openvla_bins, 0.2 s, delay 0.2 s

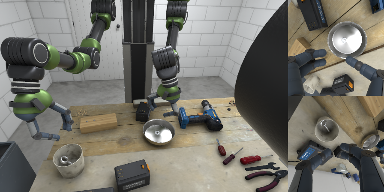R -253 107 469, 34 76 55, 49 -64 59, 21, tips 0 -20 145, 12 18 146, -12 19 146. L 63 71 661, -28 75 60, 80 53 -28, 40, tips 0 29 130, 12 -28 131, -12 -28 131. Camera 539, 3 -84 -54

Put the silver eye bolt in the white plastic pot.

done
